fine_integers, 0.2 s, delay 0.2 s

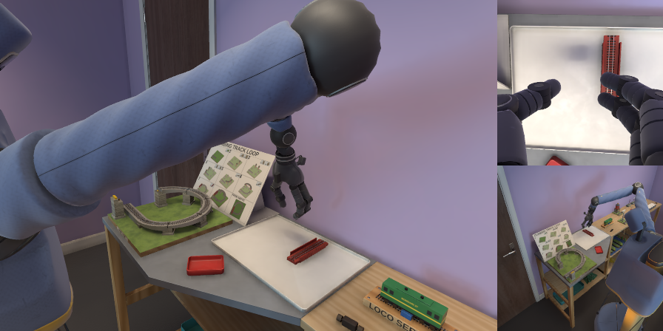R 801 -240 152, 27 5 -96, -4 -100 -6, 52, tips 0 -38 176, 15 37 178, -15 37 178. Camera 98 -824 566, 63 72 -29, 76 -66 2
80079,-24002,15182,-30567,718,-4197,5197,0,-3792,17626,1517,3651,17815,-1517,3660,17810

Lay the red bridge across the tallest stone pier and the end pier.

81946,-30645,9583,-31220,96,-3255,5185,0,-3826,17618,1517,3647,17807,-1517,3668,17804
